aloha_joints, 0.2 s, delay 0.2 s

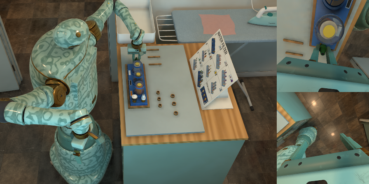R joints 27 128 -10 112 163 -108 46, 306 -456 1232, 1 0 -100, 0 -100 0, 110. L joints 116 91 -124 137 109 -97 6, 294 367 971, 0 0 -100, -94 -34 0, 23. Torso joints 358. Base. Camera 673 -1069 2427, -15 62 -77, 96 27 3
[2.030, 1.592, -2.163, 2.392, 1.910, -1.699, 0.107, 0.21, 0.464, 2.237, -0.169, 1.956, 2.841, -1.891, 0.807, 1.00, 0.358, 0.000, 0.000, 0.000]

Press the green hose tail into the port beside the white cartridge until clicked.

[2.003, 1.579, -2.181, 2.383, 1.861, -1.652, 0.095, 0.11, 0.464, 2.237, -0.169, 1.956, 2.841, -1.891, 0.807, 1.00, 0.358, 0.000, 0.000, 0.000]
